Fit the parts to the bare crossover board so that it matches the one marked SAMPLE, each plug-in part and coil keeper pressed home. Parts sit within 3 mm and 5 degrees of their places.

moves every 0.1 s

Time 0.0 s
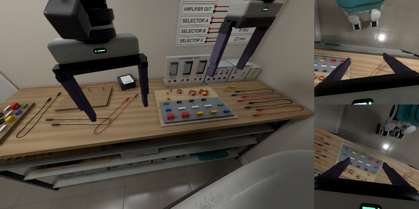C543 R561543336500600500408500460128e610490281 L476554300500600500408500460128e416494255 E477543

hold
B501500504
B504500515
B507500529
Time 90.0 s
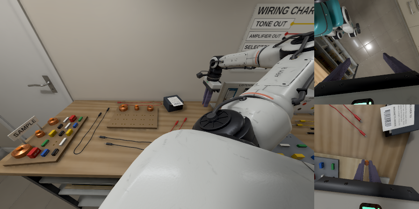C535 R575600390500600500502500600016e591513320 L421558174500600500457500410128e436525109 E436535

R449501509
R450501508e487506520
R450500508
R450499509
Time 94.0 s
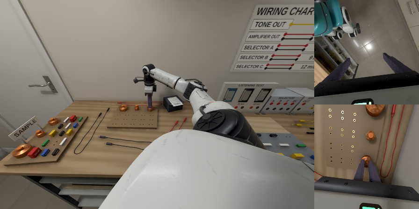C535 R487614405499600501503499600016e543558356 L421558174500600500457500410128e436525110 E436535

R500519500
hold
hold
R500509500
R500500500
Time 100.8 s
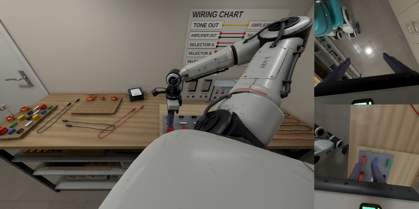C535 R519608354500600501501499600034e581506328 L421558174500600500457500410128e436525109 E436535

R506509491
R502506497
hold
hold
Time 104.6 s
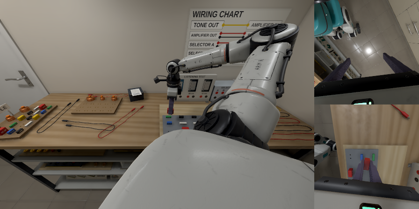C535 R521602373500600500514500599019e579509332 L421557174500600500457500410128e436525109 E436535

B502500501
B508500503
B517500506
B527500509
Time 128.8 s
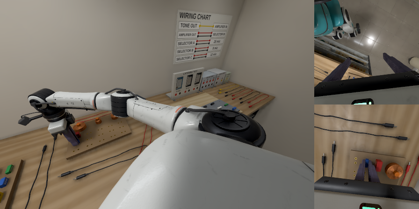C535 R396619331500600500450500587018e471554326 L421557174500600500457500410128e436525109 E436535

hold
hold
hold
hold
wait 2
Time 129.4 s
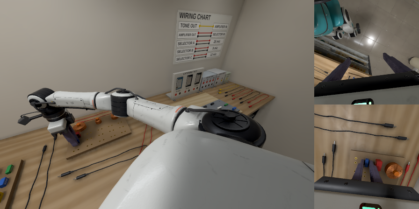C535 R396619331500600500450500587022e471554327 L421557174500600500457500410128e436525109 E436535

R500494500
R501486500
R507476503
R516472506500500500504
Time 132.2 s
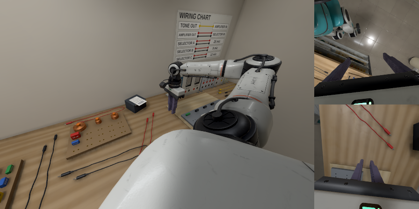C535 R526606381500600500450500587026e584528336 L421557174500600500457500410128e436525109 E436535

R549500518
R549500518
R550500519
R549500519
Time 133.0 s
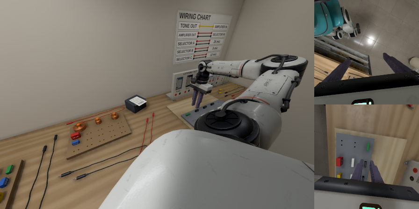C535 R567607397499600500450500587026e592527327 L421558174500600500457500410128e436525109 E436535

R521508508
R512508505
R506506502
R502504501
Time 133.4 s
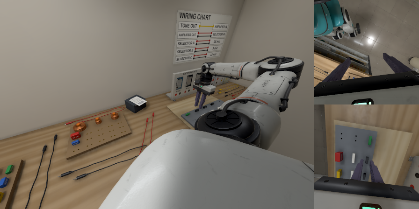C535 R572610398500600500450500587026e591528327 L421557174500600500457500410128e436525109 E436535

hold
hold
hold
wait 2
R500507500
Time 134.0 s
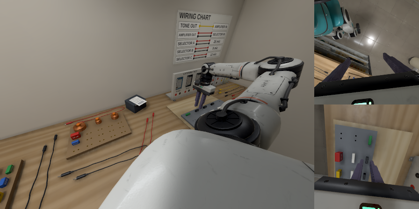C535 R572611399500600500450500587026e591528327 L421557174500600500457500410128e436525109 E436535

R500514500
R499517501
R499516501
R500511500
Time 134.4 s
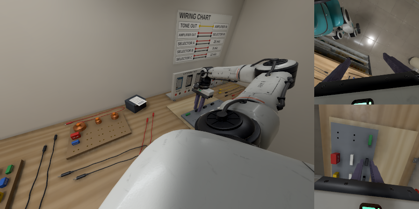C535 R572617399500600500450500587026e591529329 L421557174500600500457500410128e436525109 E436535

R500506500
R500503500
hold
hold
R500500500500500500474
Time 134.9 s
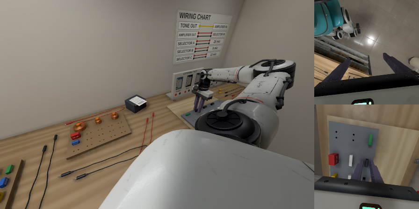C535 R572619399500600500450500587026e590530329 L421557174500600500457500410128e436525109 E436535

hold
hold
hold
hold
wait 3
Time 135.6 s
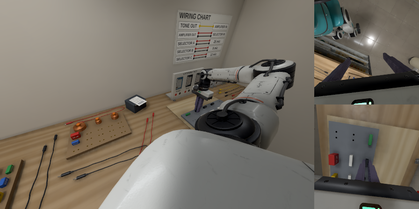C535 R572619399500600500450500587011e590530329 L421557174500600500457500410128e436525109 E436535

R500493500
R499485499
R495475497
R489469495e504494493
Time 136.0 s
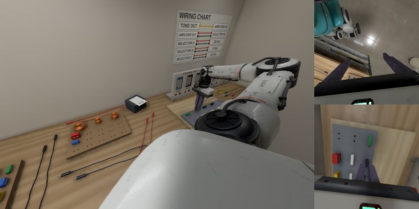C535 R571613398500600500450500587011e591528328 L421557174500600500457500410128e436525109 E436535

R474471489500500500500
R460477483
R452487479
R450496477
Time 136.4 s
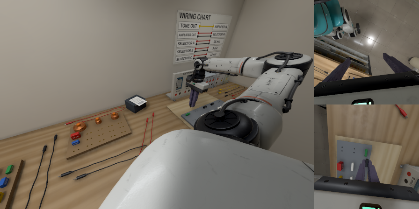C535 R556603392501600501450500587011e592524326 L421557174500600500457500410128e436525109 E436535

R449500477
R448500478e492504511
R448500478e490507514
R449500478e487508517
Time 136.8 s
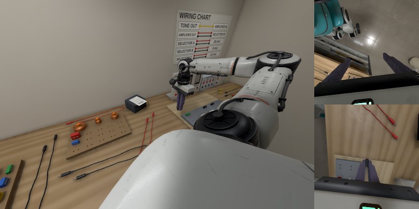C535 R533602381501600501450500587011e588525331 L421557174500600500457500410128e436525109 E436535

R449501477e483510520
R449501477
R449500477
R449500478
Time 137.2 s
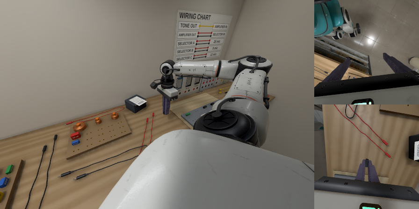C535 R511602371501600500450500587011e579530340 L421557174500600500457500410128e436525109 E436535

R449500478
R449500478
R449500478
R449500478
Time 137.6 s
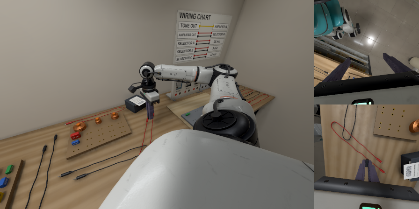C535 R488602361501600500450500587011e562540351 L421557174500600500457500410128e436525109 E436535

R449500478
R449500478
R449500478e445518507
R449500477e446513503
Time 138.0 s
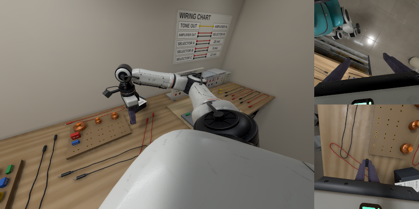C535 R466603351501600500450500587011e538551356 L421557174500600500457500410128e436525109 E436535

R449501477
R449501477
R449500478e448499492
R449500478e450494489
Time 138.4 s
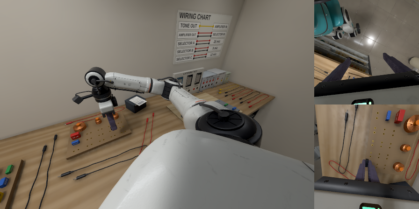C535 R443603341501600500450501587011e514554354 L421557174500600500457500410128e436525109 E436535

R449500478
R449501477
R449505478
R451510479
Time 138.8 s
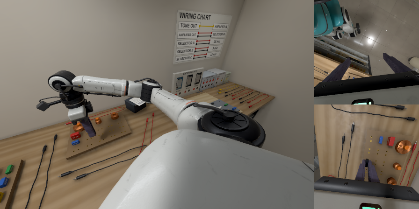C535 R421603331501600500450501587011e492553345 L421557174500600500457500410128e436525109 E436535

R462517484
R474521489
R486520495
R494515498
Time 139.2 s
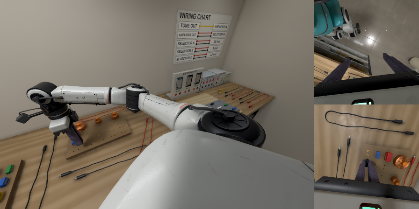C535 R408611325501600500450500587011e481554337 L421557174500600500457500410128e436525109 E436535

R499509500
R500505500
hold
hold
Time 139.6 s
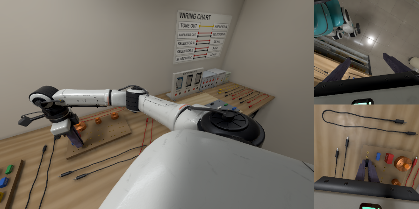C535 R408614325500600500450500587011e481556337 L421557174500600500457500410128e436525109 E436535

hold
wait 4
R492501495
R484503491
R485503492
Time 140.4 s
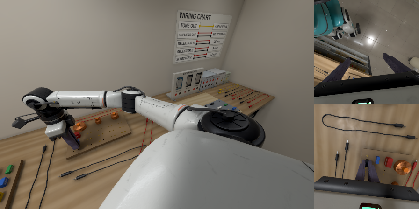C535 R404615322501600500450500587011e478555334 L421557174500600500457500410128e436525109 E436535

R492503496
R497504498
R499505499
R500505500
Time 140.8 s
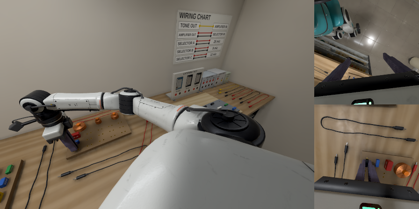C535 R402616322500600500450500587011e476556332 L421557174500600500457500410128e436525109 E436535

R500506501
R500506501
R500506500
hold
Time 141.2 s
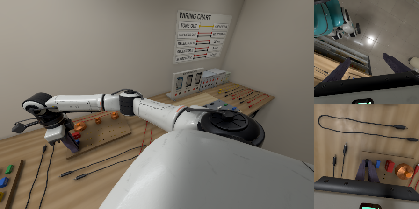C535 R402619322500600500450500587011e476557332 L421557174500600500457500410128e436525109 E436535

hold
hold
R500505500
R500510500
R500514500
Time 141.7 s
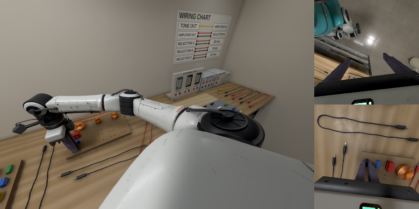C535 R402620322500600500450500587011e476557332 L421557174500600500457500410128e436525109 E436535

R501518500
R501519500
hold
hold
R500509500
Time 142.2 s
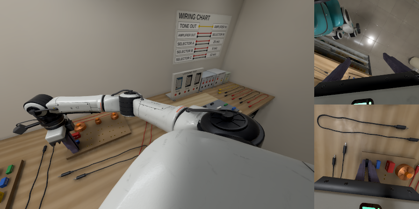C535 R401620322500600500450500587011e475558332 L421557174500600500457500410128e435525110 E436535

R500500500
R500499500
R500498500
hold
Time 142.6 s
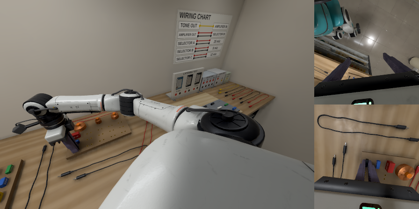C535 R402620322500600500450500587011e476557331 L421557174500600500457500410128e436525109 E436535

hold
R500498500500500500510
hold
hold
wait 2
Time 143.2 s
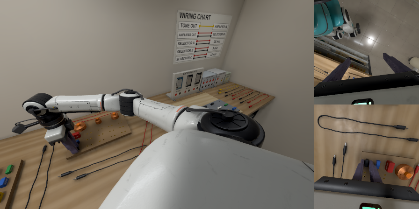C535 R402619322500600500450500587021e476557331 L421557174500600500457500410128e436525109 E436535

hold
hold
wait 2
R500494500
R501486501
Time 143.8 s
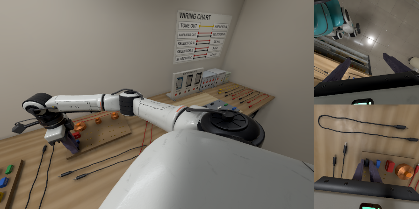C535 R402618322500600500450500587021e476556331 L421557174500600500457500410128e436525109 E436535

R507477503
R516473507500500500505
R529477512
R542485518
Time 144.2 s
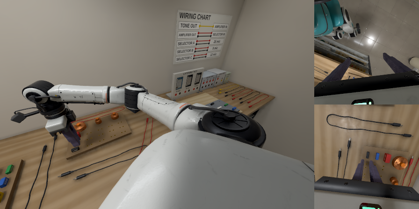C535 R409608325500600501450499587021e482553338 L421557174500600500457500410128e436525109 E436535

R548493520
R549498521
R549500521
R549500521
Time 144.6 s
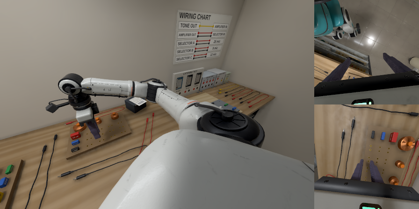C535 R430606334499600501450499587026e502554350 L421557174500600500457500410128e436525109 E436535

R550501520
R550501521
R549501521
R548500521
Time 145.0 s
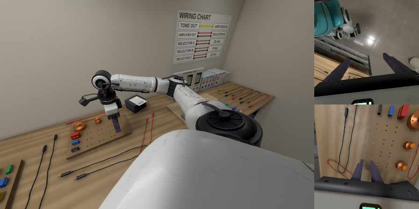C535 R452606344499600500450499587026e525552356 L421557174500600500457500410128e436525109 E436535

R548500521
R549500521
R549500521
R549500520
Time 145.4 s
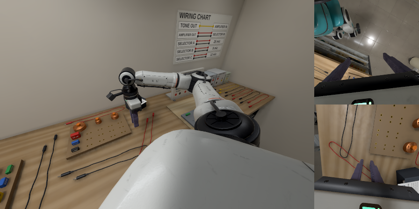C535 R473606353500600500450500587026e548547355 L421557174500600500457500410128e436525109 E436535

R548500520
R548500521
R549500521
R549500521
